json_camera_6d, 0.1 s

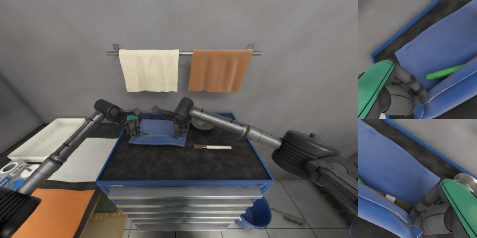R -10 80 592, -10 86 50, 8 -50 86, 0, tips 14 39 126, 19 50 125, 4 50 125, -12 47 122, -28 49 110. L -216 79 610, 8 87 49, -10 50 -86, 0, tips 16 -44 124, 24 -50 125, 4 -52 125, -12 -46 122, -27 -49 109. Base. Head 0 36. Camera 578, 0 -79 -61
{"right": {"position": [-0.010, 0.080, 0.592], "rotation": [-0.992, -0.127, 0.018, 0.079, -0.499, 0.863], "gripper": 0.000, "thumb": [0.014, 0.039, 0.126], "index": [0.019, 0.050, 0.125], "middle": [0.004, 0.050, 0.125], "ring": [-0.012, 0.047, 0.122], "little": [-0.028, 0.049, 0.110]}, "left": {"position": [-0.216, 0.079, 0.610], "rotation": [0.992, -0.017, -0.123, -0.098, 0.500, -0.861], "gripper": 0.000, "thumb": [0.016, -0.044, 0.124], "index": [0.024, -0.050, 0.125], "middle": [0.004, -0.052, 0.125], "ring": [-0.012, -0.046, 0.122], "little": [-0.027, -0.049, 0.109]}, "base": [0.000, 0.000, 0.000], "head": [-0.001, 0.629]}

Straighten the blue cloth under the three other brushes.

{"right": {"position": [-0.010, 0.081, 0.593], "rotation": [-0.992, -0.126, 0.018, 0.079, -0.500, 0.862], "gripper": 0.000, "thumb": [0.017, 0.065, 0.115], "index": [0.019, 0.037, 0.120], "middle": [0.005, 0.044, 0.123], "ring": [-0.012, 0.048, 0.122], "little": [-0.028, 0.050, 0.109]}, "left": {"position": [-0.217, 0.083, 0.606], "rotation": [0.992, -0.017, -0.123, -0.098, 0.498, -0.862], "gripper": 0.001, "thumb": [0.017, -0.063, 0.115], "index": [0.020, -0.038, 0.120], "middle": [0.005, -0.046, 0.122], "ring": [-0.012, -0.047, 0.122], "little": [-0.027, -0.049, 0.109]}, "base": [0.000, 0.000, 0.000], "head": [-0.003, 0.629]}
